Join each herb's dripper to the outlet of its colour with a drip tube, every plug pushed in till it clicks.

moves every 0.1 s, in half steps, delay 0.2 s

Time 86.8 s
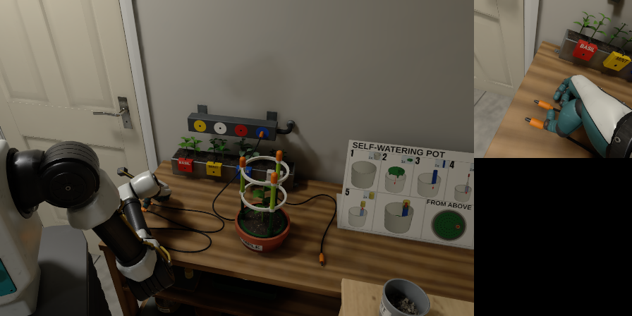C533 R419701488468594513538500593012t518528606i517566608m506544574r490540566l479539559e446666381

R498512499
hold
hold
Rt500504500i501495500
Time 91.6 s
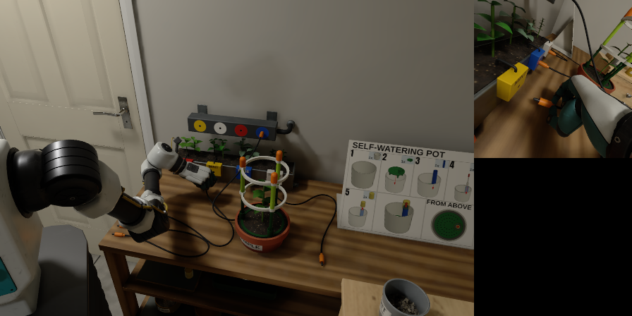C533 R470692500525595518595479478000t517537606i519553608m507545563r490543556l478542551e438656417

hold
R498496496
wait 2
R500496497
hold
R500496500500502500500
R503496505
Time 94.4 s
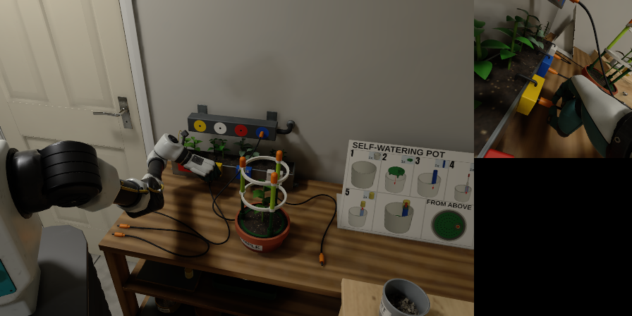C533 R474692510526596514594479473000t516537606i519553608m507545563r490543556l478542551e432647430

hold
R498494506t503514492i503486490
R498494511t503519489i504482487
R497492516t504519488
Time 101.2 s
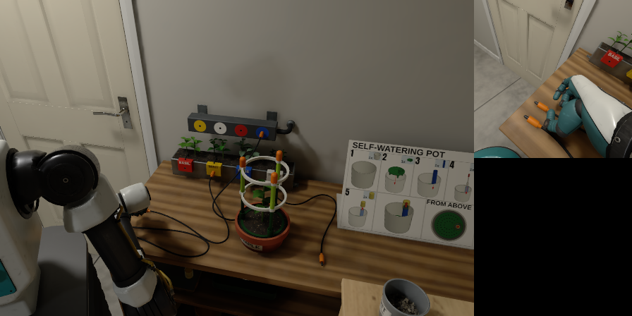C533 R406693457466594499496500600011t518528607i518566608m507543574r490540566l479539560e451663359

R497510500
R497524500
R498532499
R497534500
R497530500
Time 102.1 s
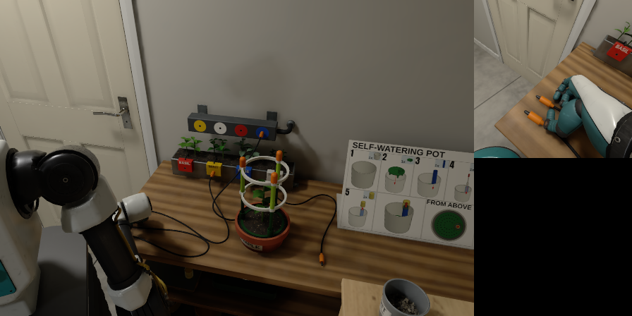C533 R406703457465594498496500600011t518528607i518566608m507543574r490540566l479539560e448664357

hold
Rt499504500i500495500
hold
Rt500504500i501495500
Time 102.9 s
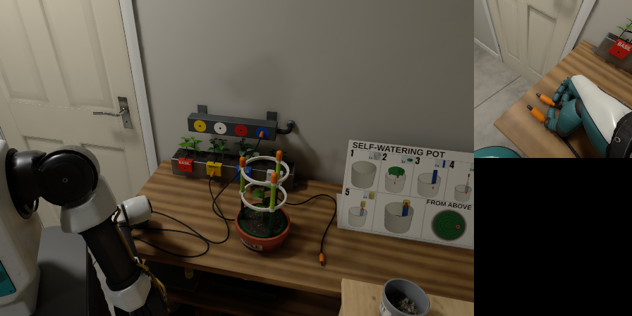C533 R406705457465594498496500600005t518531607i518560608m507543574r490540566l479539560e447664357

Rt499504500i500495500
Rt500504500i501495499
Rt500500499i500499499
Rt500504498i501496498m500500499r500500498l500500499
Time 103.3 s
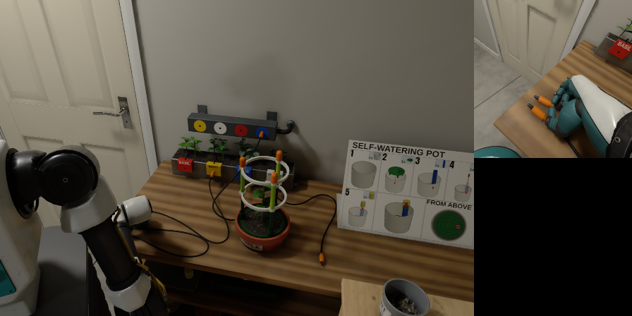C533 R406705457466594498496500600000t518534606i519554608m507543574r490540566l479539560e447664357

Rt500506497i501494496m500500497r500500497l500500497
Rt500507497i501493496r500500497
Rm500500497r500500497l501500497
Rt500504499i501496498m500500497r500500497
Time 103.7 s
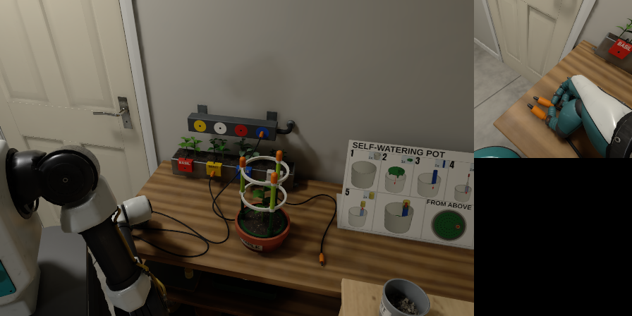C533 R406705457466594498496500600000t518535606i519553608m507543573r490540565l479539558e447664357

Rt500503499i501497499m500500497r500500497l500500498
Rm500500497l500500498
Rt500504499i501496498m500500497r500501498l500501498
Rt500503499m500501498
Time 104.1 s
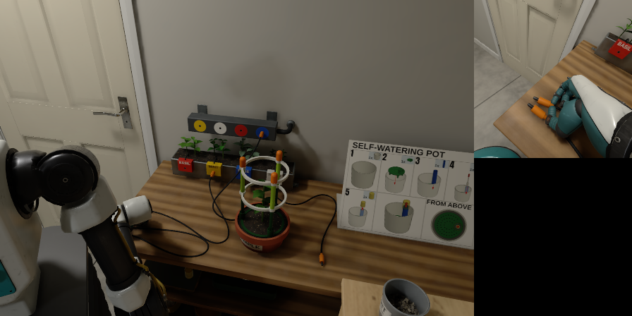C533 R406705457466594498496500600000t518535606i519553608m507543569r490540561l479540555e447664357

Rr499502499
R499490502t500506498i500495497
R499476502t500507497i500494496m500500499r500501498l500501499
R501458508500504497500m500501498r500501498
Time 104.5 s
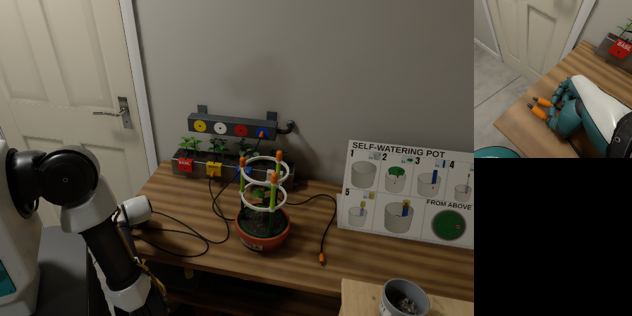C533 R406705457466594498496500600000t518535606i520553608m507544566r490541559l479541553e447664357

R507442516499512492500r500501498l500501498
R515428529498520487500i501494497m500500498
R523416538498528487500r500501499
R529410546496536489500t501508496i502492495
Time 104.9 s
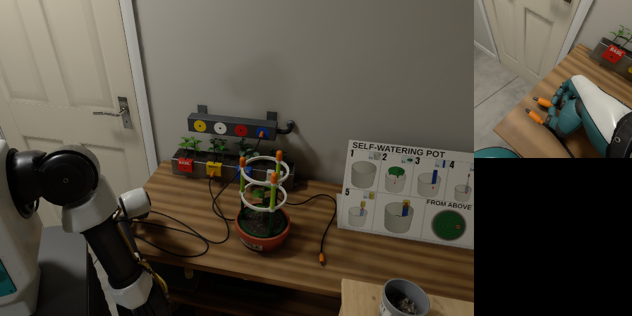C533 R407697459468595499500501600000t518535606i519552608m507545564r490542557l478542552e448664359

R533410554495544493500t501509496i502491495
R534422558495550496500t501510495i501490494
R534440558493554499500t501511494i501489493
R534460556492554501500t501513493i502488492
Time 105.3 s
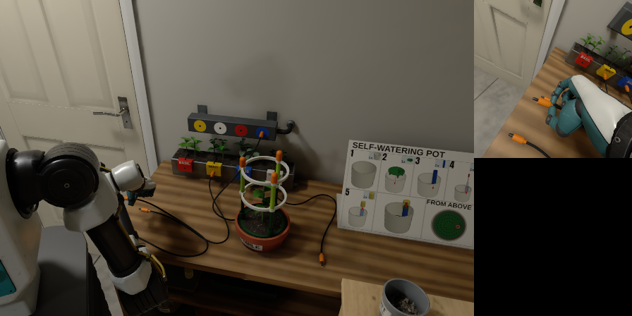C533 R414679468475597504526503597000t518536606i521552608m507545563r490543556l478542551e444667374

R533472554490554502500m500501500
R531484553490554502500
R531492553493554502500
R532498551496556502500
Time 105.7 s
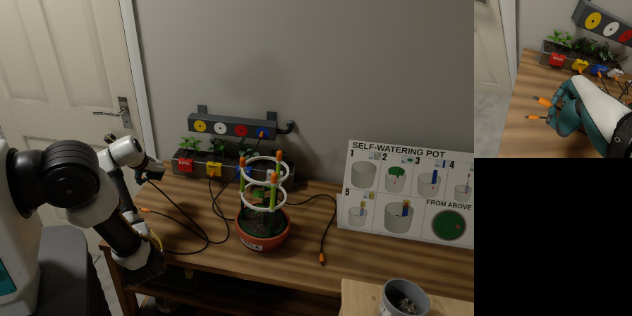C533 R422670480476597508561508579000t517536606i519552608m507545563r490543556l478542551e438666393

R532502551500554503500
R531508550502554504500
R529520543500554506500
R527532539500554506500
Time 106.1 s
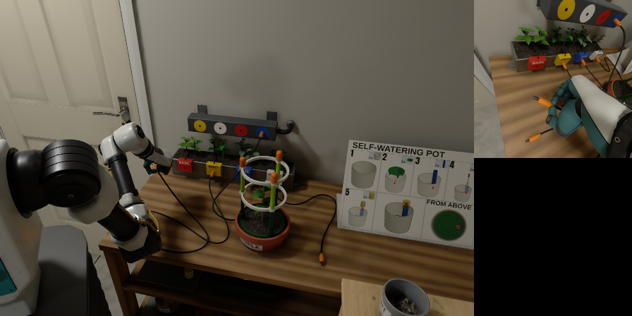C533 R429670492478597514587513548000t517536606i519552608m507545563r490543556l478542551e434662406

R527544536500554506500
R524554531499552504500
R519560524499546504500
R514558517499538504500
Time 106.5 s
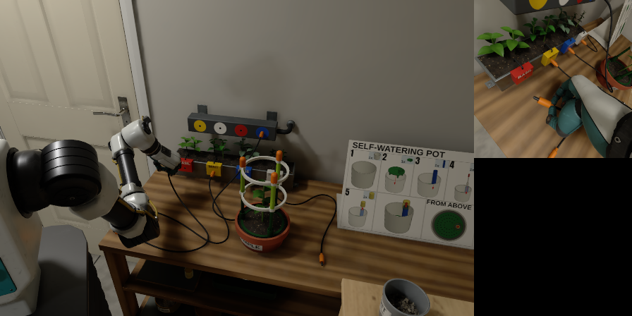C533 R436677502481596522598517510000t517536606i519552608m507545563r490543556l478542551e431658415

R511550512499528504500
R508534507500518503500
R503512500502508501500
R500500497
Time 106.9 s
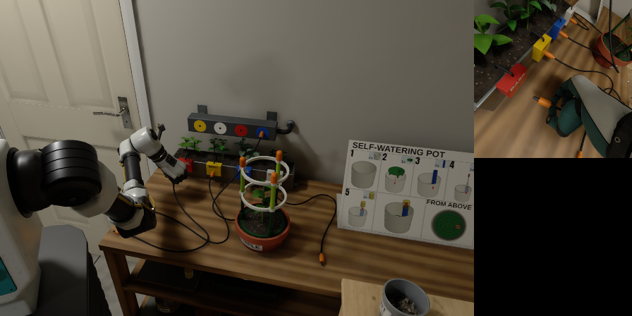C533 R439690507485596525596520482000t517536606i519552608m507545563r490543556l478542551e428655420

hold
hold
R502496504497500500500
R505496512496502502500
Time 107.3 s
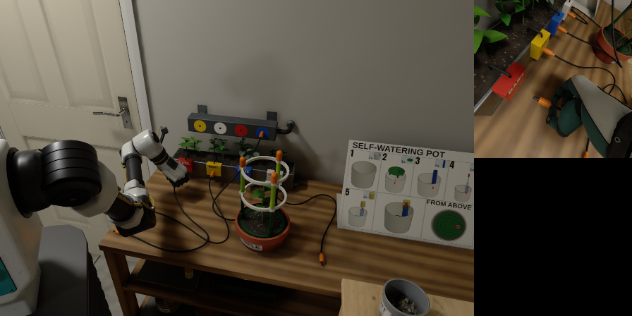C533 R440692507485595526595521478000t517536606i519552608m507545563r490543556l478542551e428655420

R507496519496502502500
R507496519494502500500
R507496516
R507494514497502500500
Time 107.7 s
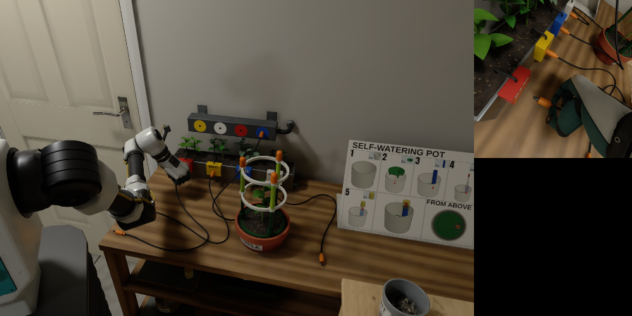C533 R441692510484596524595521477000t517536606i519552608m507545563r490543556l478542551e428653424

R505494512496502502500
R504496511
R503496508
R500496506
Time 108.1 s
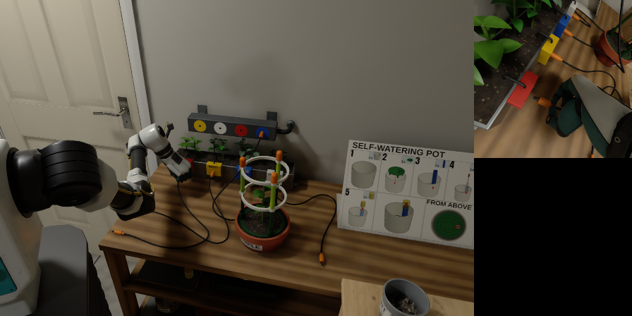C533 R443692514484597521594521475000t517536606i519552608m507545563r490543556l478542551e426649429

R500494506
R500496506
R500494506
R500494506
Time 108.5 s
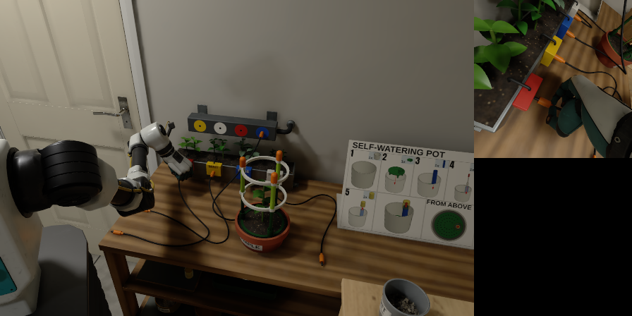C533 R443692516484597520594521475000t517536606i519552608m507545563r490543556l478542551e426647431

R499492507
R499490507
R499492507
hold
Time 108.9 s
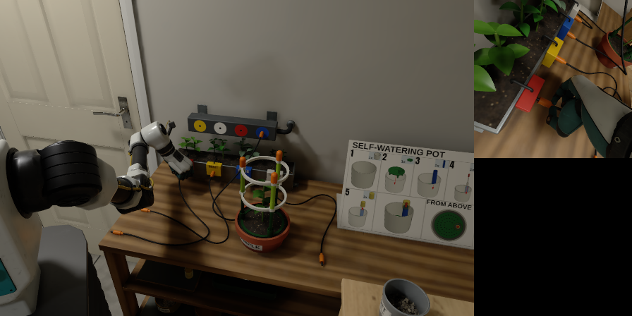C533 R443692516484597520594521474000t517536606i519552608m507545563r490543556l478542551e425645432

hold
hold
R499492510t504517490i504484488
R501490514t504519488i504482486
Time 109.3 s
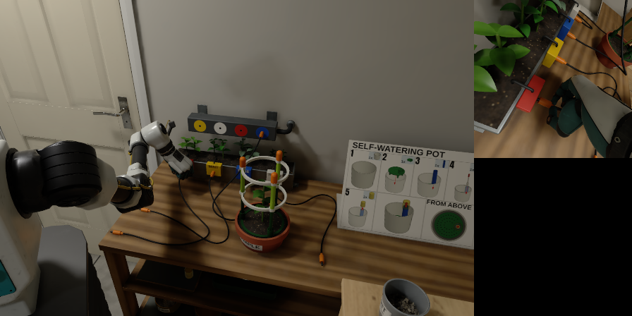C533 R443692517484597520594521474000t516536606i519552608m507545563r490543556l478542551e425645432

R500490518
R500490518t504519488
hold
Rt504519488
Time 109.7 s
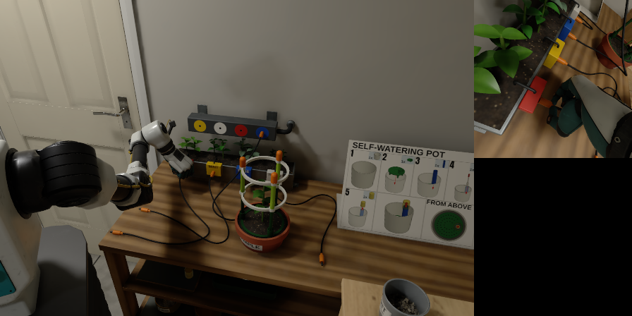C533 R444692518484597520594521474000t516537606i519552608m507545563r490543556l478542551e425644434

hold
hold
R502488520
R502486523
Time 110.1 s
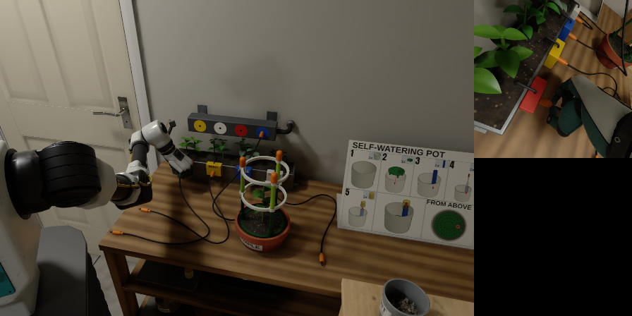C533 R444692518484597520594521474000t516537606i519552608m507545563r490543556l478542551e424643434

R501484527
R501484530
R502488523
hold
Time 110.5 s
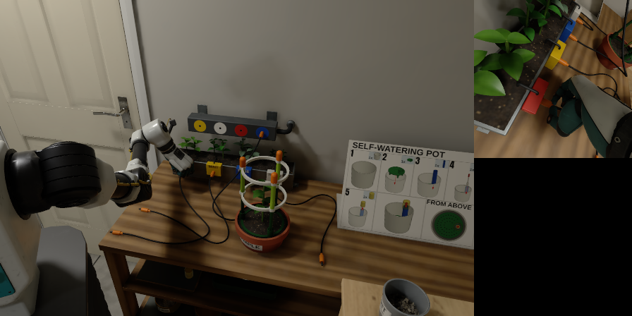C533 R444691519484597519594521474000t516537606i519552608m507545563r490543556l478542551e424642435

R501492514
R499494504
R500496497
R498498493
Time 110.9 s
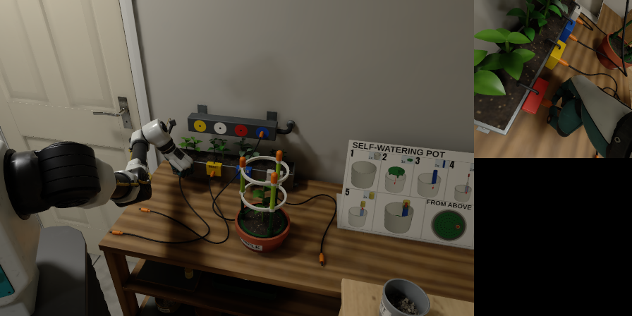C533 R444691519484597520594521474000t516537606i519552608m507545563r490543556l478542551e424642436

R498498490
R498498490
hold
hold
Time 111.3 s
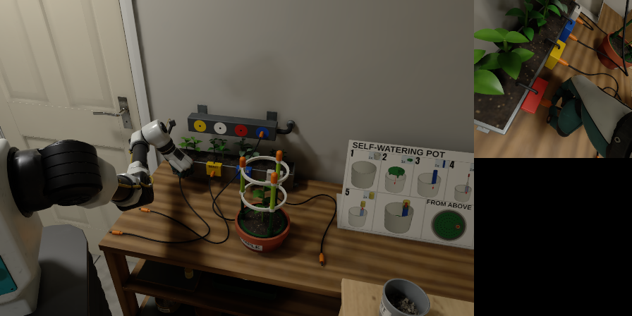C533 R444691518484596521594521475000t517537606i519552608m507545563r490543556l478542551e425644433

R498496496
R500496500
Rt503513492i503489491m500499502r500499501l500499501
R498498499t502502497i500503497m499498507r500498504l501499503
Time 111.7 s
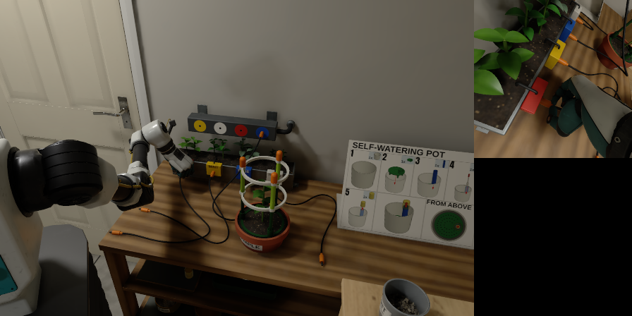C533 R444691518484597520594521474000t516537606i519552608m507545563r490543556l478542551e425644433

Rt501493500i498513499m499498507r500498508l501497506
R498496499t501491501i498514500m500500508l501498507
Rt500490502m500500505
Rt500496501i499503501m500500502r500500502l500500502
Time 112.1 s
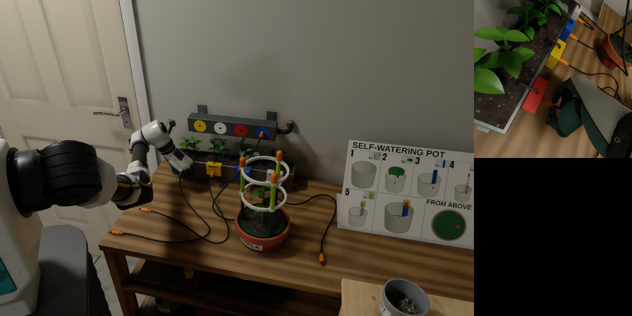C533 R443692519484597520594521475003t517534605i518560607m506543570r490541562l479539556e425644434

R500496497m500500502r500500502l500500501
Ri500499500m500500501
Rt500501500
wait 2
R498480493
R495464488
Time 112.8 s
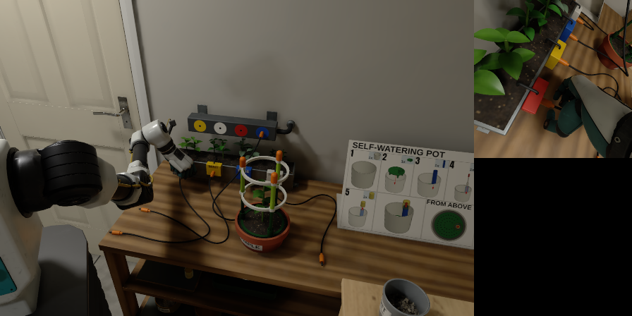C533 R444692519484597521594521475011t517528607i517566608m506543574r490541566l479539559e425644434

R490448481501490498500
R481438476501480498500
R469434466506464500500
R459438459508450499500
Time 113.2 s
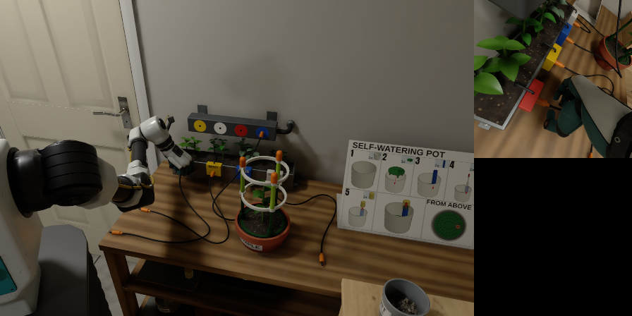C533 R443686517484597521595521477011t517528607i517566608m506543574r490541566l479539559e426645432

R452450451511442499500
R449460449511438499500
R451472447510438501500
R449478443510438501500
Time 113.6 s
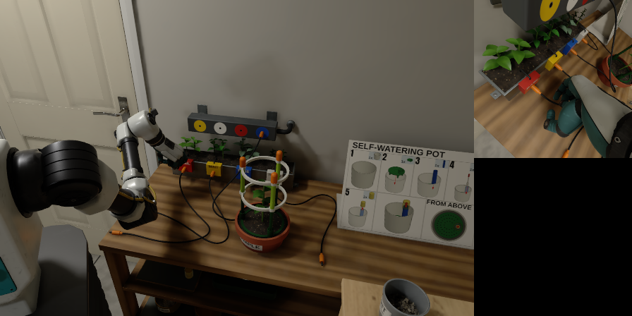C533 R435673509478596520597520511011t517528607i517566608m506543574r490541566l479539559e429653422

R449486440508438499500
R448488437510438498500
R450492436510438498500
R448496432510438498500
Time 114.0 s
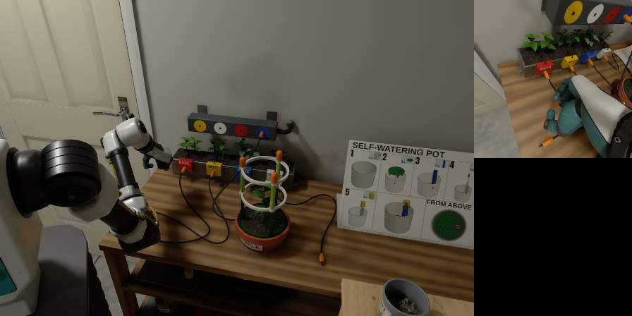C533 R424669497471594515582517555011t517528607i517566608m506543574r490541566l479539559e433661409

R449502430511438499500
R452512427511438499500
R455528420510438498500
R461542414505440497500
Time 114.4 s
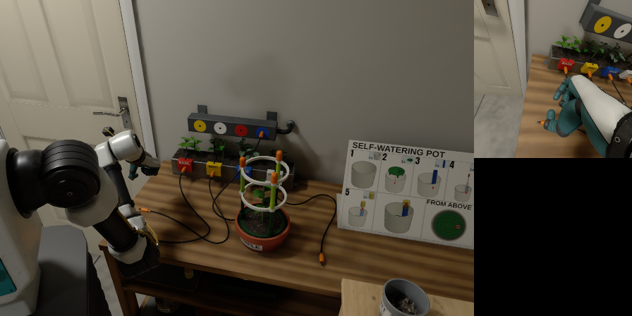C533 R413669483467594508550510586011t517528607i517566608m506543574r490541566l479539559e436666394

R469556416504446498500
R475566421503450500500
R483566433504458501500
R488562443505468504500
